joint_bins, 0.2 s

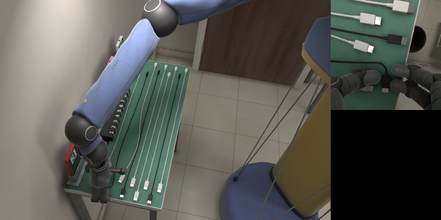R joints 61 24 -82 62 -74 -20 63, 859 -174 803, -1 1 -100, 51 86 0, 17, tips 0 -20 159, 15 19 160, -15 19 160. Torso joints 928. Base. Camera 896 324 1889, -28 -54 -79, -91 41 4

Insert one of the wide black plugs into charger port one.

128 128 128 127 128 128 128 29 128 128 128 128 128 128 128 128 128 128 128 128 128
